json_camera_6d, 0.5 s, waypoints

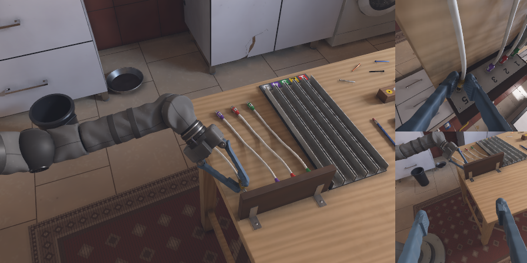R 109 332 446, -7 -28 96, 99 -9 5, 124. L 109 132 904, 67 73 10, 71 -60 -36, 11. Camera 813, -3 -65 -76
{"right": {"position": [0.109, 0.332, 0.446], "rotation": [-0.074, -0.957, -0.282, 0.995, -0.091, 0.049], "gripper": 0.124}, "left": {"position": [0.109, 0.132, 0.904], "rotation": [0.200, -0.313, 0.929, 0.713, -0.604, -0.357], "gripper": 0.011}}

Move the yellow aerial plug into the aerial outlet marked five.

{"right": {"position": [0.108, 0.331, 0.446], "rotation": [-0.074, -0.957, -0.282, 0.995, -0.091, 0.049], "gripper": 0.124}, "left": {"position": [0.113, 0.146, 0.891], "rotation": [0.157, -0.341, 0.927, 0.705, -0.619, -0.347], "gripper": 0.000}}
